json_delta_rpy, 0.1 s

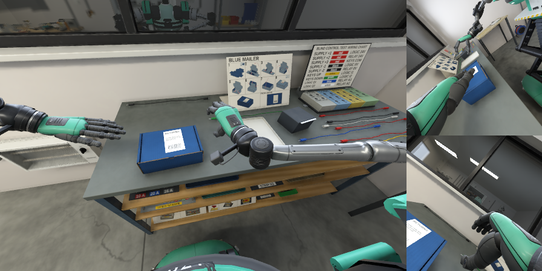R 484 -133 176, 70 15 -70, 68 15 72, 63, tips 17 4 124, 21 81 126, 4 81 125, -12 82 121, -27 84 109. L 465 272 138, 1 -22 -98, -4 97 -22, 30, tips 56 -104 75, 27 -144 97, 4 -154 102, -18 -144 98, -40 -123 85. Base. Head -12 41. Camera 116 -17 495, 68 -15 -72, -20 -98 2

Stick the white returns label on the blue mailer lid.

{"right": {"position": {"x": -1.0, "y": -6.8, "z": 4.5}, "rotation": {"roll": -0.1, "pitch": 0.1, "yaw": 0.0}, "grip": 0.57}, "left": {"position": {"x": -0.3, "y": 0.6, "z": 0.6}, "rotation": {"roll": 0.2, "pitch": 0.2, "yaw": -0.1}}}
